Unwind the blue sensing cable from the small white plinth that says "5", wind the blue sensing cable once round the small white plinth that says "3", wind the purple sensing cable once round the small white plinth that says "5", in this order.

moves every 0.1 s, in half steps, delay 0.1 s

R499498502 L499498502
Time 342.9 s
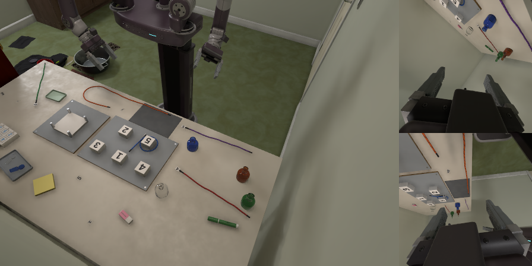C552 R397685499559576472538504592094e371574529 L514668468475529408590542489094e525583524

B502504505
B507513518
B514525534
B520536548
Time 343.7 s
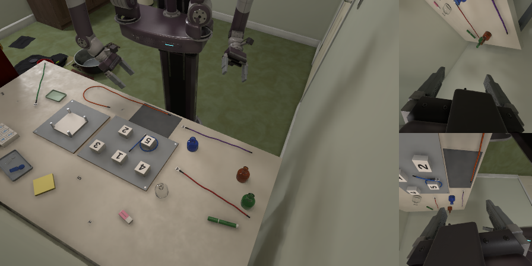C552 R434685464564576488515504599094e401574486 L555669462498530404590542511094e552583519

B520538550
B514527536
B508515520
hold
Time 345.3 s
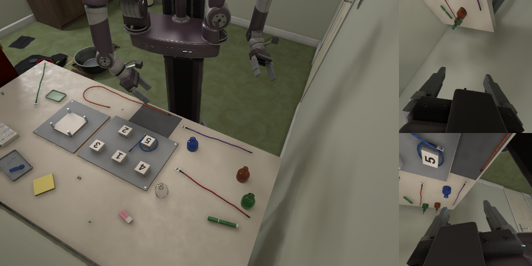C552 R451687445558582504481509598072e421575467 L587669463522535409581545537086e565581516

R453530435481450534489 L626508499511446520496
R447538427479452540500 L628508500507438525500
R443546420477456541491 L620510499503436530496
R444554416472460542500 L602514496496436534500
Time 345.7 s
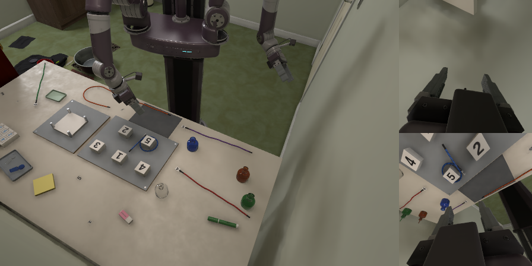C552 R439696429531595507443512582052e425582461 L615672462550546427548555568078e566579508

R448556417471464541494 L583516490491438535496
R458548426472472535500 L564516482486440538500
R470540442477480528500 L545518476481442540496
R480528464483486520500 L528520471477446541500
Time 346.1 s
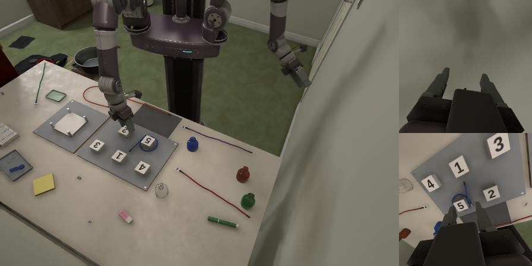C552 R430707412505600493424508564046e428592455 L630676458563557447496570571070e568579498

R487516481490492512500 L514520462474448542497
R492508493 L499522456472450544500
R496502499497500501497 L489524448470452543496
R497498501497500501497 L478524443472452544500
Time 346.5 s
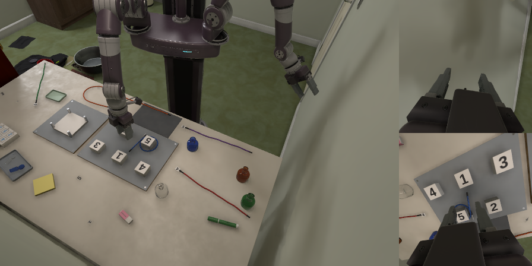C552 R429710409500599488421507561043e429594454 L631682447561567457449574544063e569581488

L468526440471454546497
L459528437471456547500
L451526435473458548497
L442526438475456547500
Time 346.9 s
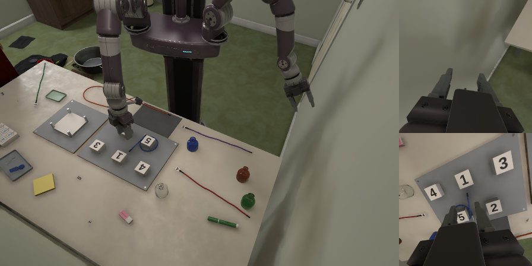C552 R429709409500599488421507561043e429594454 L623689432548578461416554504057e567584478

L432530441481454548497
L427532446487452550500
L426532454492452548496
L442522470496466534500
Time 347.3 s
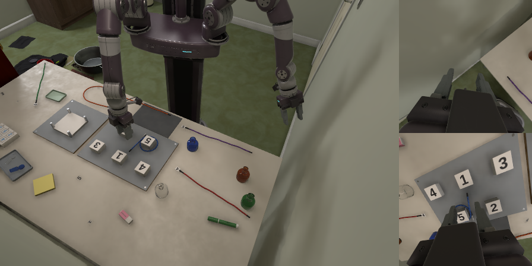C552 R429709409500599488421507561043e429594454 L608697420531589466408519466050e565586468

L462512482500480521500
Re500504500 L472506489500484513500e507492464
Re499504502 L473508492500484513500e509492463
R499498502 L471510491502486513500
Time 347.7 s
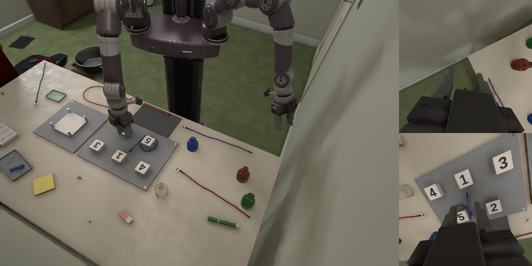C552 R429709409500599488421507561043e429594455 L601700417524592470413507452050e566585461

L471510491502486515500
L463512491504478516497
L444520491508464521500
L428530490515452528500
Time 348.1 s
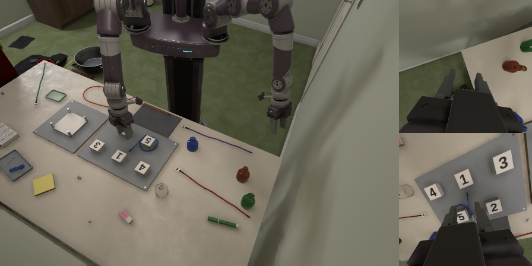C552 R429709409500599488421507561043e429594455 L591704414515596477423497437047e564586456

L425532493517448526500
L427530498518452522497
L448520501514466517500
L468510503508480509500
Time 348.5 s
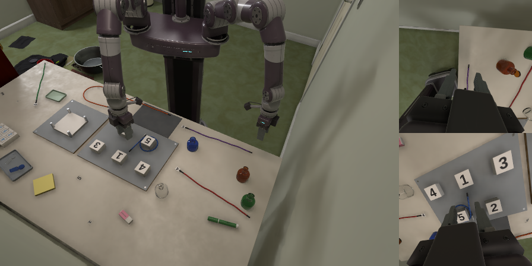C552 R429710409500599488421507561043e430594455 L577710413504600493449496414044e558592449

L484504505503490503500
hold
L497498501499500502500
hold
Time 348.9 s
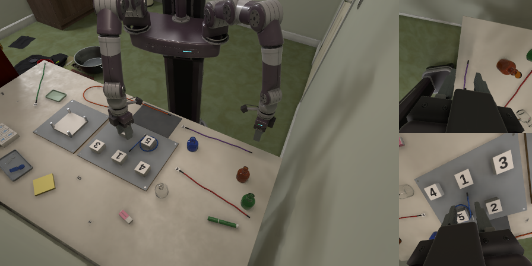C552 R429709409500599488421507561043e430594455 L575711413503600495453496412044e558593448

hold
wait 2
R497498503 L499496504
R497496503 L498494506
hold
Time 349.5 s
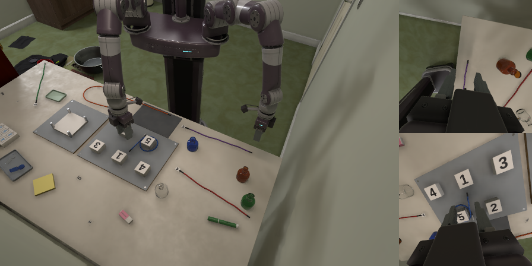C552 R429709409500599488421507561043e429594455 L575711413502600494453496412044e558593449

R499498504
hold
hold
R500512500497500501497
R500528500492502504490
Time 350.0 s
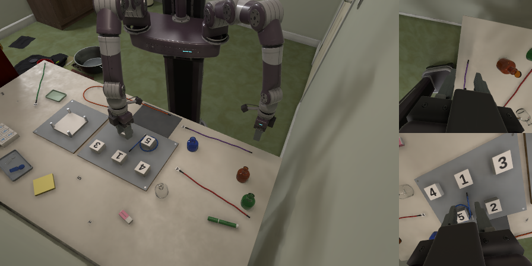C552 R429710409499599487421507561040e430595455 L575711413502600494453496412044e558593449

R500546500486502510500
R501560498483502514495
R506566495481502515500
R505566497481502515500
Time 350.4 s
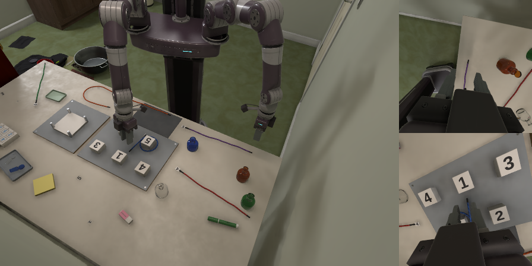C552 R429723408490597477421506561028e434606454 L575711413502600495453496412044e558593449

R503560499481502513500
R499546502487502507500
R497530501
R497514501
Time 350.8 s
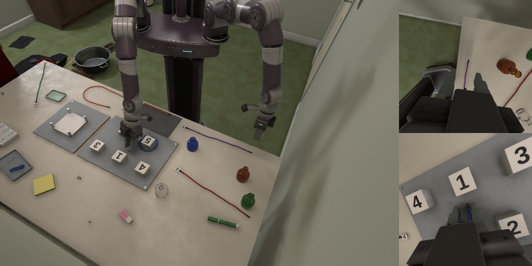C552 R430734408484594469421507561028e436619460 L575711413502600494453496412044e558593449

hold
hold
hold
R499500502
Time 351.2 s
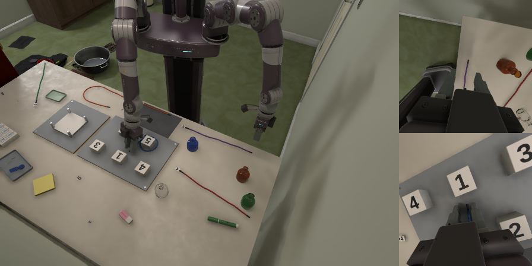C552 R430735408484594469421507561028e436620460 L575711413502600494453496412044e558593449

R499504502
R499506504 L497498501
R499508504
R499508502
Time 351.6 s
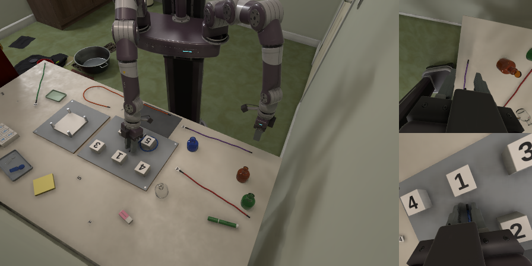C552 R430736408484594469421507561028e436622460 L575711413502600495453496412044e558593449

R497508501
R497508501
R499498502
hold
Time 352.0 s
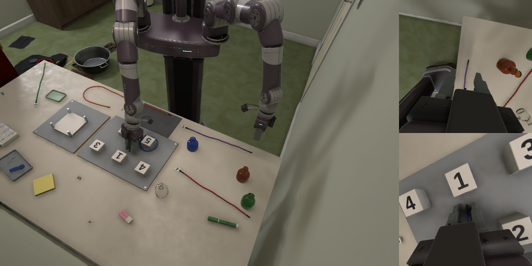C552 R430737408484594469421507561028e436623460 L575711413502600494453496412044e558593448

hold
hold
hold
hold
R497494503
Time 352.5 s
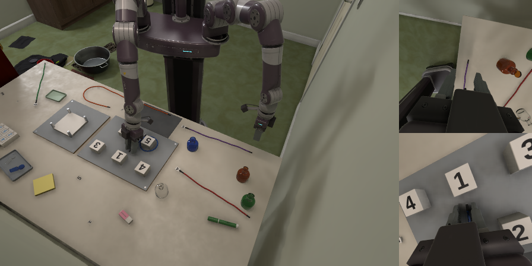C552 R430737408484594469421507561028e436623460 L575711413502600494453496412044e558593449

R497488503500500500472
hold
hold
hold
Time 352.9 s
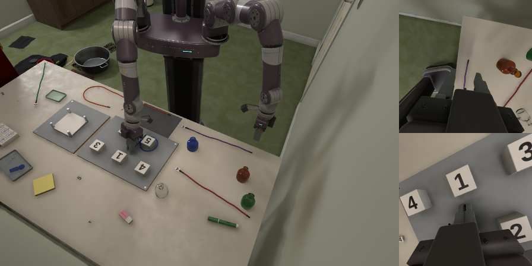C552 R430736408484594469421507561005e436621460 L575711413502600495453496412044e558593449

hold
R499498502
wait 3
R498486506
R498470514503502499500
R488456532509510497500
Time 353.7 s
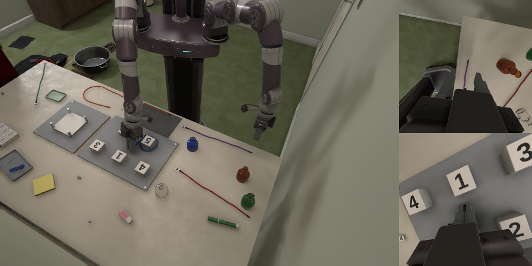C552 R430733409484594469422507562005e436618461 L575711413502600495453496412044e558593449

R479452554517518493500
R485450581528526490500
R502450603535530488500
R530452606529522486500
